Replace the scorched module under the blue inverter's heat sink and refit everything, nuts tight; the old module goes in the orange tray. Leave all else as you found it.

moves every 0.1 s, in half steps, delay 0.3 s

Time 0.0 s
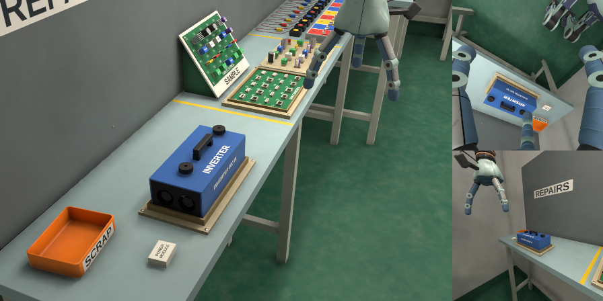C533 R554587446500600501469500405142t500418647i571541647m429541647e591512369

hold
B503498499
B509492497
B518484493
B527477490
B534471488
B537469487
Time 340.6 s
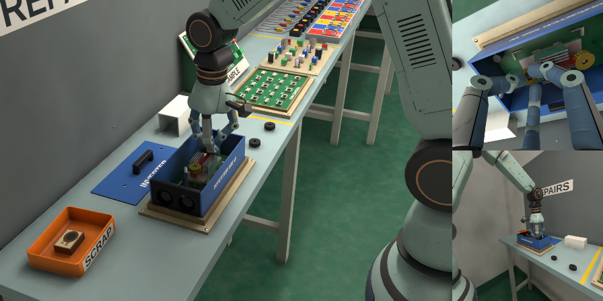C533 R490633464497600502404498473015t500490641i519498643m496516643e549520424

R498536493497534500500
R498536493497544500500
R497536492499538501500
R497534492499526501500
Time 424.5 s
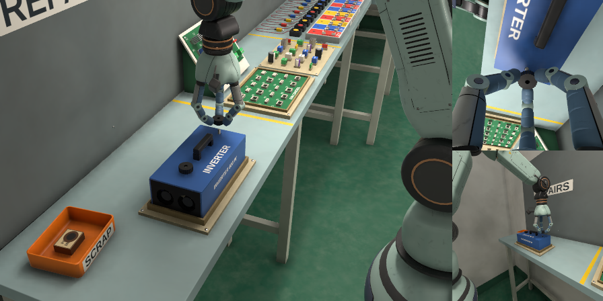C533 R494623474500600500416500554022t500481646i516510645m484509645e552519424

R500508500
R500508500
R500508500
R500508500
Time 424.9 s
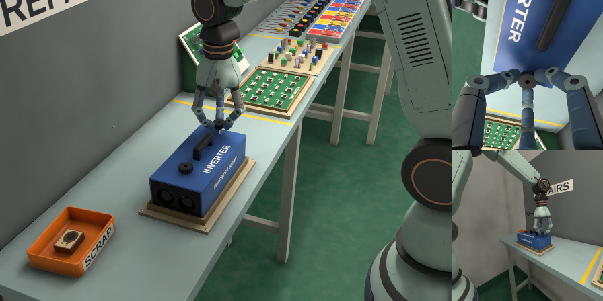C533 R494625473500600500416500554022t500481646i516510645m484509645e552520425

R500508500
R500506500
R500504500
Rt500508497i490494496m510495496
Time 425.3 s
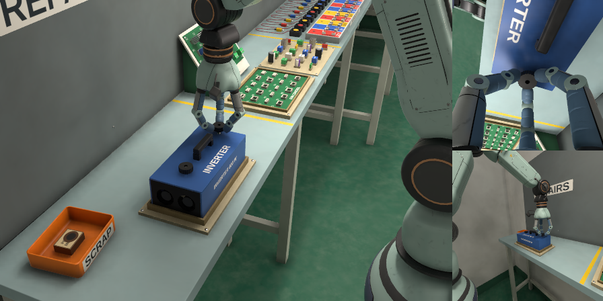C533 R494627473500600500416500554022t500481646i516510645m484509645e551520425

Rt500506498i492495497m508496497
Rt500507497i491495496m510495496
Rt500506498i492496497m508496497
Rt500502499i497498499m503499499
Rt500499500i501500500m499500500
Rt500497500i503501500m497502500
Rt500497500
Ri502501500
hold
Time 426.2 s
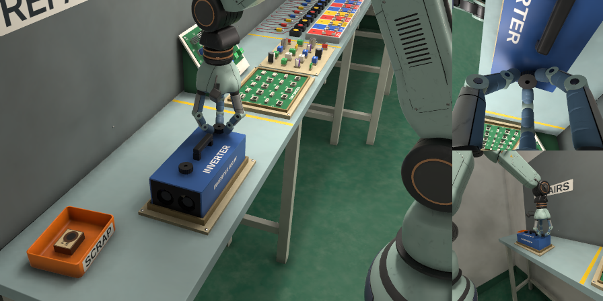C533 R494627473500600500416500554025t500479646i517510646m483510646e551520426

Rt500499500i502501500m498501500
R500496500t500499500
R501482501m498501501
R500470503500498500500t500504501i497498501m503498501
R500476500500482500500m503498501
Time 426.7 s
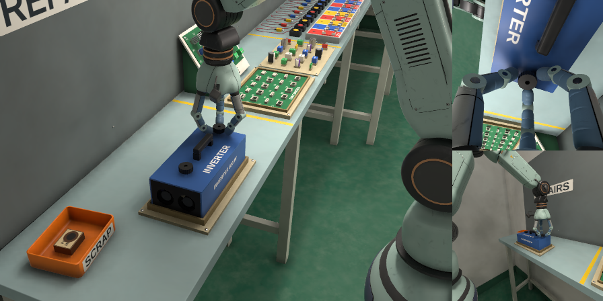C533 R494628473500600500416500554031t500477646i520512646m480512646e551520426

R500492500500464500500t500504500m504497500
R500500500500450500500t500506500i495497500m505497500
R500500500500442500500t500506500i495497500m505497500
R500500500500436500500i495497500m505497500
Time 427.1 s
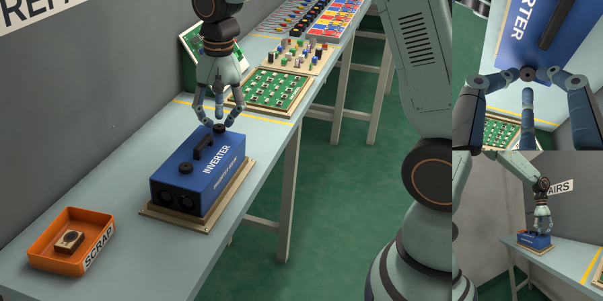C533 R494623473500600500411500546026t500480647i519511647m481511647e552519424

R500500500500430500500t500506500i495497500m505497500
R500500500500428500500i495497500m505497500
R500500500500428500500t500504499i496498498m504498498
R500500500499428499500t500507496i491495495m509495495
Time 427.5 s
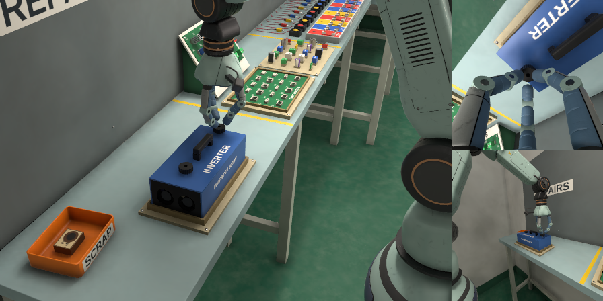C533 R494623474500600500400500503014t500486647i514508647m487508647e552519424

R500500500499428499500t500501500i498499500m501499500
R500500500500432500500i500500501
R500502500499436501500
R500508500499446501500
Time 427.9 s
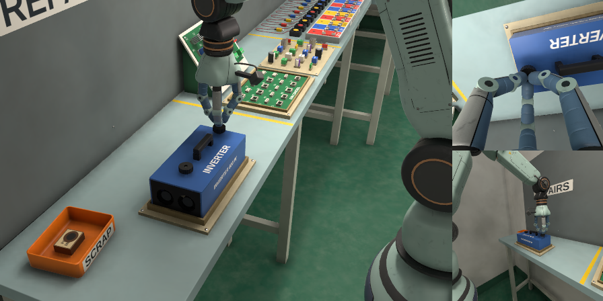C533 R494623474500600500413500450000t500492645i507504645m493504645e552519424

R500514500500460500500
R500518500501502499500
R500520500500548500500
R500520500500584500500
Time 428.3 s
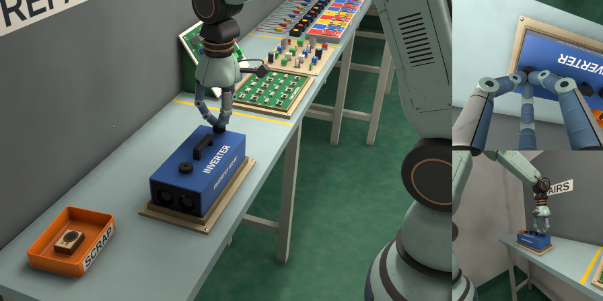C533 R494624474500600500443500418004t500490647i508505646m491505647e552519425

R501520499499602499500t500499501
R499520499499612499500t500498501
R499520499499614499500i500501501
R499520499500614500500
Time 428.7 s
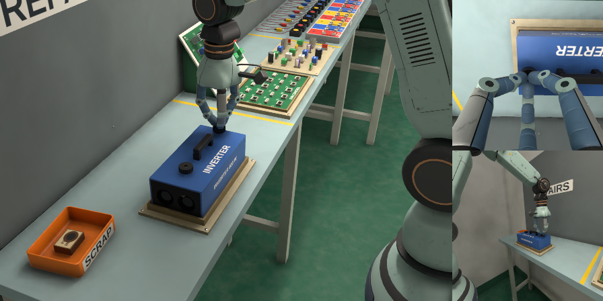C533 R494624474500600501415500447003t500491646i509504646m492505646e552519425

R499520499500614500500
R497520500500614500500
R499520501500612500500
R499520501500614500500i501503502m498501502
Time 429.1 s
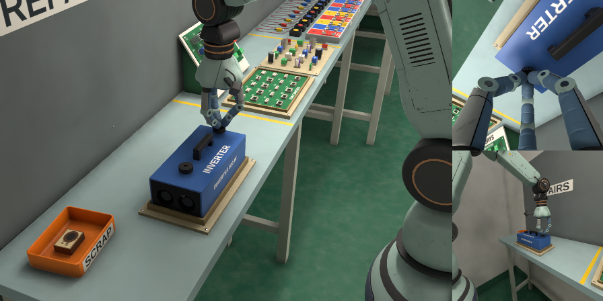C533 R494624473500600501404500527003t500490646i508504646m492505646e552520425

R499520501500614500500
R499520501500614500500t500498502
R497520503500616500500
R497520503500614500500i501504502
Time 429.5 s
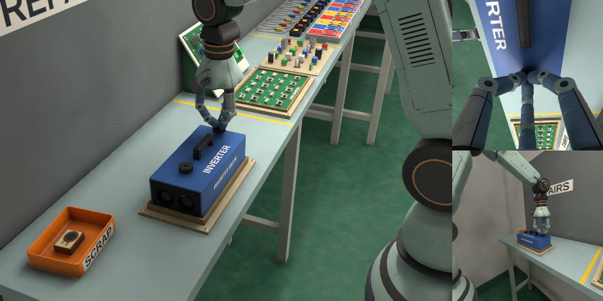C533 R494624473500600500454500589003t500490646i508504646m492504646e552520425

R497520503501614499500m497502502
R497520503501614499500
R499520504501614499500i502505502
R499520504501614499500
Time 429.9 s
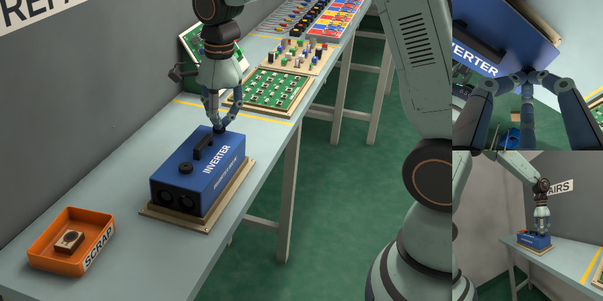C533 R494624473500600500536501593003t500490647i508504646m492504646e552520425

R499520504501612499500
R502520504501614499500i503505502
R502520504501612499500
R502520504501596499500m497502502
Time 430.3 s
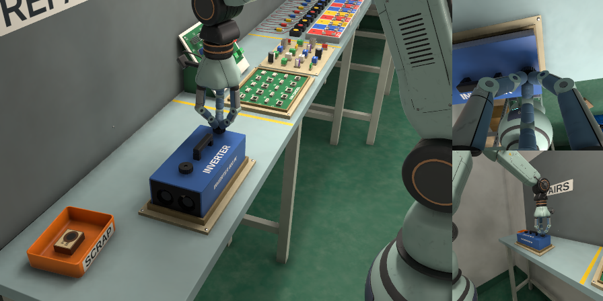C533 R494624473500600500593500536002t500491646i508504646m492504646e552520425

R502520504500574497500
R503520503500542497500t500497502
R503520503t500496502i504504502m497502502
hold
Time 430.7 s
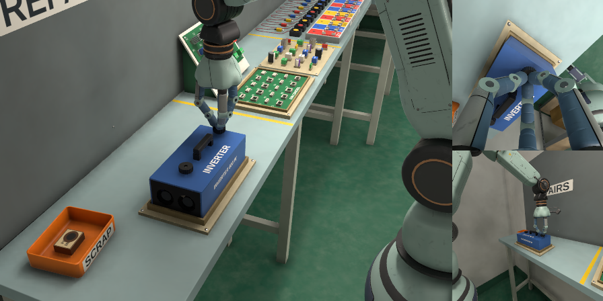C533 R494624473499600500593501464003t500491646i508505646m491505646e552520425

hold
R503506503t500491502i508506502m493504502
R503494503500498497500t500490502i509506502m492505502
R501492501500474500500t500490502i509505502
R500494500500442500500t500502499i500499499m501500499
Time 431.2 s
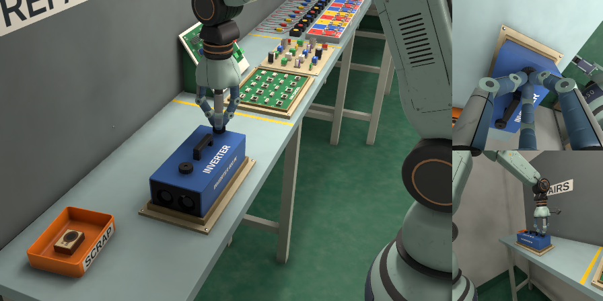C533 R494624473499600500588501453003t500491646i508505646m491505646e552520425

R500498500500412500500t500509497i491494496m509495496
R500500500500392500500t500508498i493495498m507496498
R500500500499386501500i495496500
R500500500499382501500t500502499i498498499m502498499
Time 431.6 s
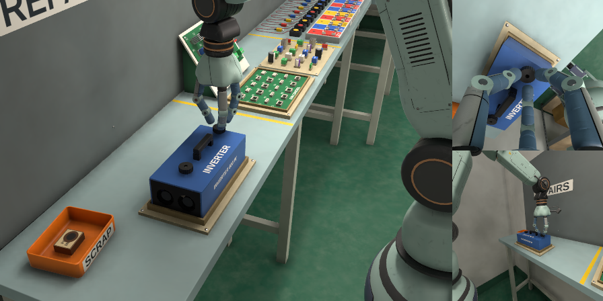C533 R494623474500600500596500473021t500482648i516511648m485509648e552519424

R500500500500382500500t500507497i493495496m508495496
R500500500500382500500t500501499i497498498m502499499
R500500500500382500500t500504498i494496497m505497497
R500500500500384500500t500501500i498499500m501500500
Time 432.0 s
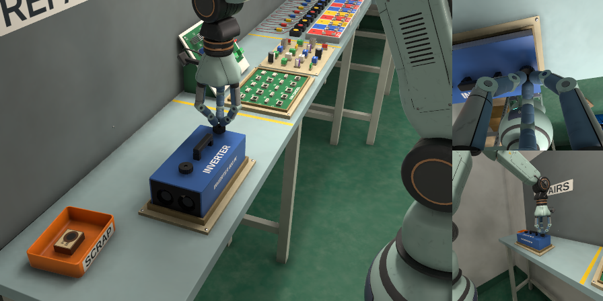C533 R494623473500600500584500554005t500490646i509506646m492505646e552519424

R500500500499382499500t500501500
R500500500499380499500
R500502500499382501500t500499501i502501501m498501501
R500500500499382501500
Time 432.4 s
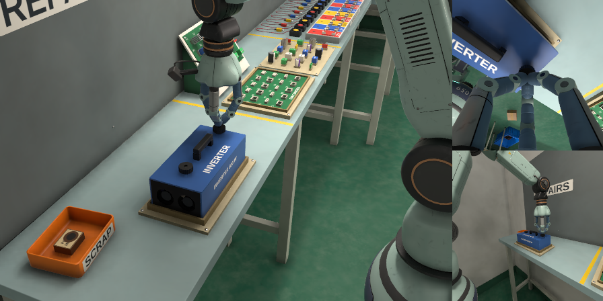C533 R494623473500600501511500599000t500492645i507504645m493504645e552519424

R500500500500382500500t500499501
R500500500500382500500
R500500500500382500500
R500500500500382500500
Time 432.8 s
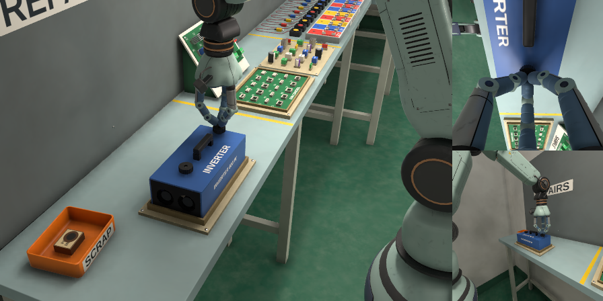C533 R494623473500600500430500571003t500491646i508505646m492505646e552519424

R500500500499382499500
R500500500499382499500
R500500500500382500500
R500500500499384501500
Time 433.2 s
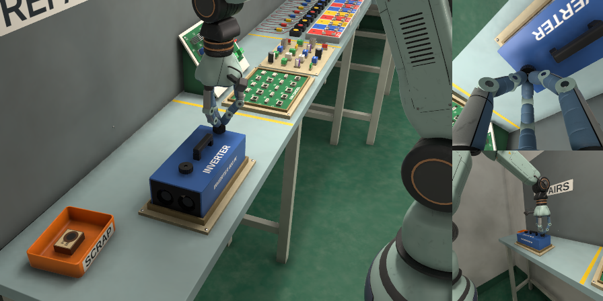C533 R494623473500600500401500490004t500490647i509505646m491505646e552519424

R500500500499382501500
R500502500500382500500
R500500500500382500500
R500502500500384500500
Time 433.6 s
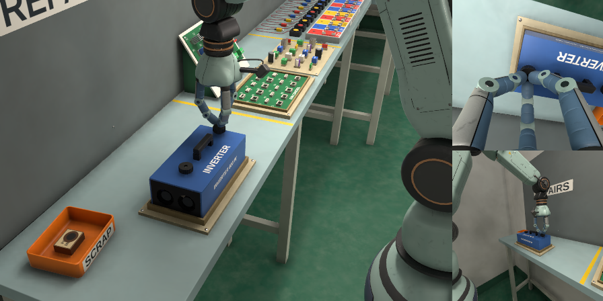C533 R494623473500600500445500417004t500490647i509505646m491505646e552519424

R500508500500402500500
R500514500500430500500
R500516500500486500500
R500518500500544500500
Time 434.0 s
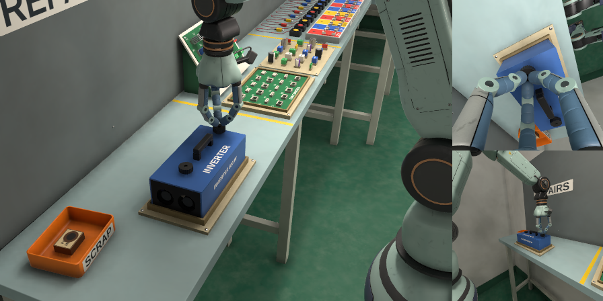C533 R494623474500600500529500404004t500490647i509505646m491505646e552519424

R501520499500588500500
R501520499499610499500
R500520500499618499500t500498501
R500520500499622499500i499500501m499500501
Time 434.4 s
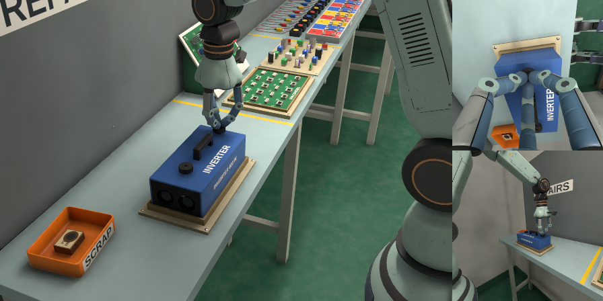C533 R494625474500600501542501409003t500491646i509505646m492505646e552520425

R499520499499620499500
R499518499499622499500t500501500i497499499m502498499
R499520501500622500500t500506497i492496496m507495496
R499520501500620500500t500510495i488494493m511493493
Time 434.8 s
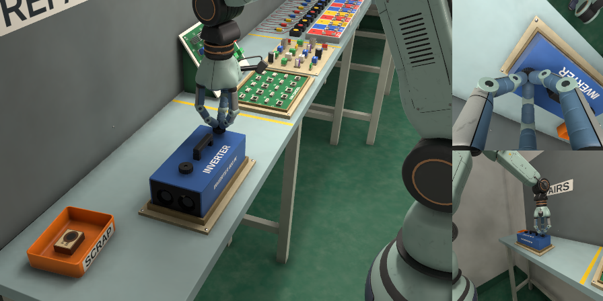C533 R494625474500600501461501408003t500491646i509505646m492505646e552520425

R499518499500622500500
R497516500500622500500i489495494m510494494
R497516500500620500500
R496516502500620500500
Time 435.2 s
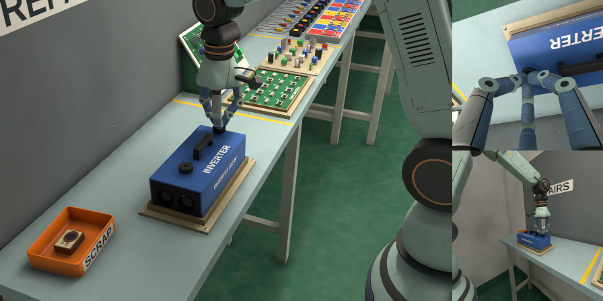C533 R494625474500600501404500472000t500493645i507503645m494504645e552520425

R496516502500622500500
R497516503500622500500
R497516503501622501500
R497516503501622501500
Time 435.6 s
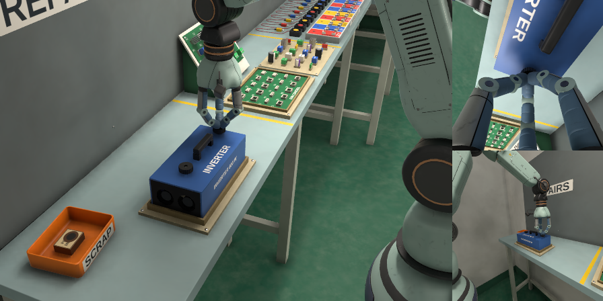C533 R494625473500600500418500557000t500493644i507503644m495504644e552520425

R499516504500620500500
R499516504501620499500
R499516504501622499500
R500516506501622499500
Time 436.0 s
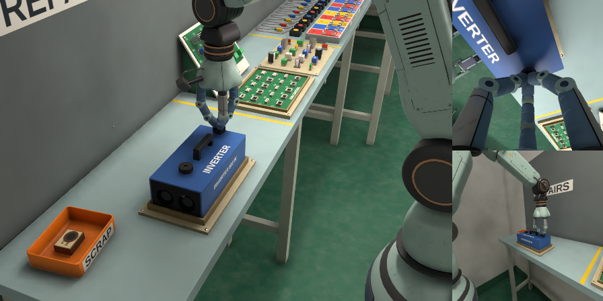C533 R494625473500600500493500600000t500493644i507503644m495503644e552520425

R500516506501620499500
R502516504501620499500
R502516504501620499500
R502516504500618497500
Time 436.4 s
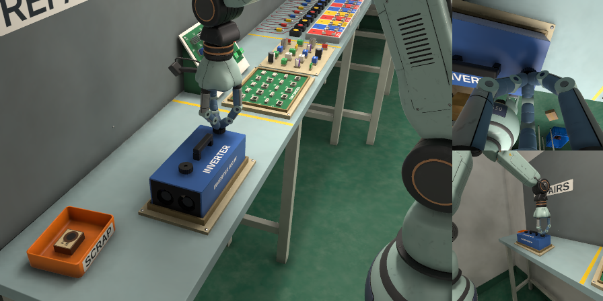C533 R494625473499600500573501568000t500493644i507503644m495503644e552520425

R503516503500602497500
R503516503500580497500
R503516503500546497500
hold
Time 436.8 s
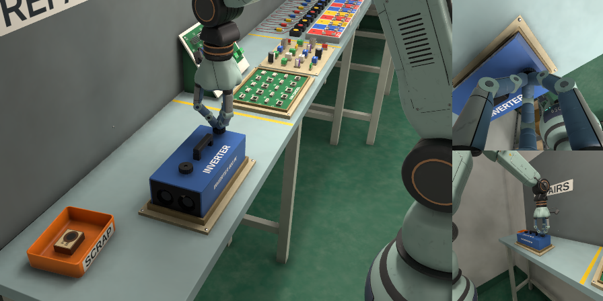C533 R494625473499600500599501488000t500493644i507503644m495504644e552520425

hold
R504502501m509494494
R504492501500498497500t500504498i494497496m505496496
R501488501500472500500t500498501i500501500m499500500
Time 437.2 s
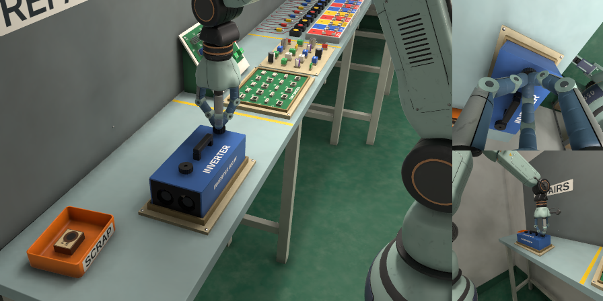C533 R494625473499600500588501453000t500493644i507503644m495504644e551520425

R500492500500442500500t500497502i502502502m497501502
R500498500500414500500
R500500500500394500500
R500500500499384501500
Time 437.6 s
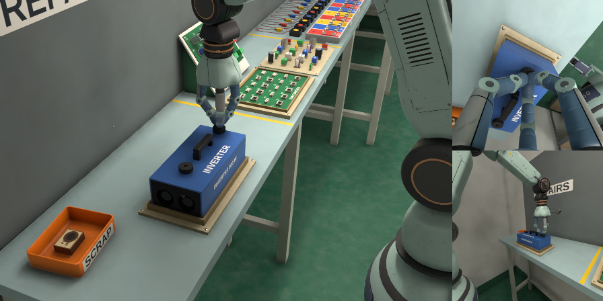C533 R494624474500600500592500461000t500492645i507504645m494504645e552519425

R500500500499380501500
R500500500500382500500
R500500500500382500500
R500500500500382500500
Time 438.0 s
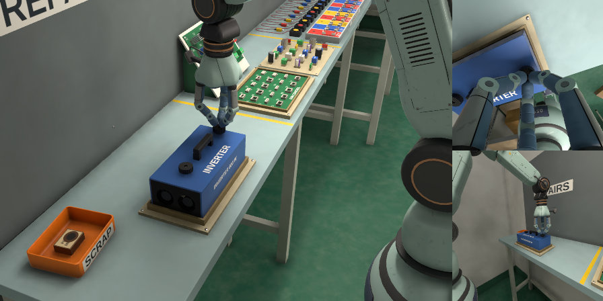C533 R494624473500600500594500534004t500490647i509505647m491505647e552519424

R499500501500382500500
R500500500499382499500
R500500500499382499500
R500500500499382501500
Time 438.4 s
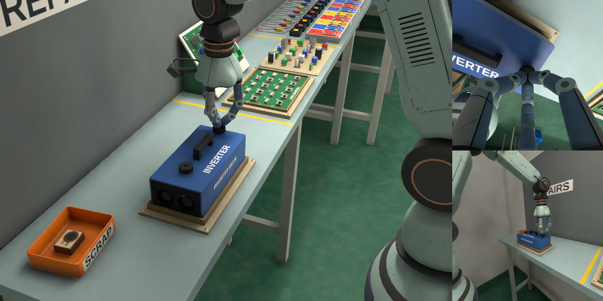C533 R494624474500600500533500595004t500490647i509505647m491505647e552519424

R500500500499382501500
R500500500500382500500
R500500500500382500500
R500500500499382499500
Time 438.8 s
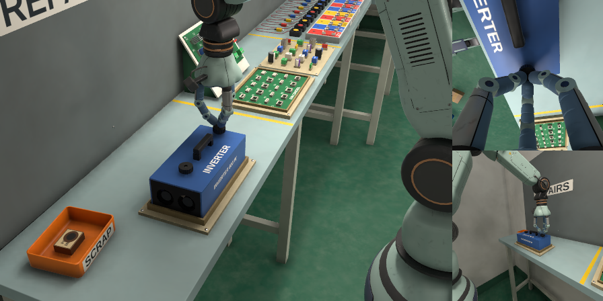C533 R494623474500600500447500585004t500490647i509505647m491505647e552519424

R500500500500382500500
R500500500500382500500
R500500500500382500500
R500500500500382500500
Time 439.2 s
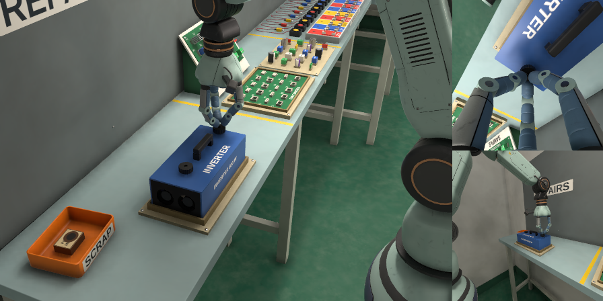C533 R494623474500600500401500513004t500490647i509505647m491505647e552519425

R500500500499382499500
R500500500499382499500
R500502500499382501500
R500500500499382501500
